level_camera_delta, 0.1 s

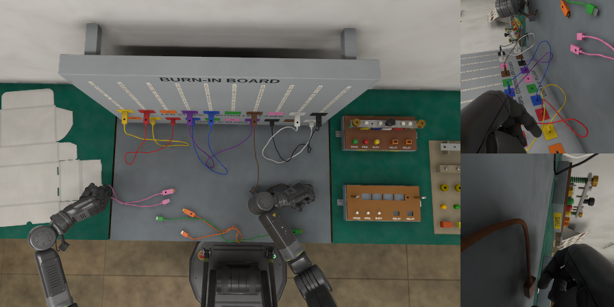R 300 1263 -20, 67 59 -45, 60 -9 79, 11, tips 17 28 105, 18 65 107, 6 44 73, -10 41 65, -21 39 59. L -420 1112 33, 1 59 81, -100 1 1, 17, tips 15 -24 124, 15 -69 125, 6 -43 74, -10 -40 66, -21 -39 60. Base. Camera 1275, 1 99 13, 100 -1 0

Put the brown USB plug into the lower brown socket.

R501507500500500500502t500499501i500502501m500500501r500500501l501500500 L500500500500500500499t500500500i500500500m500500500r500500500l500500500 B500500500
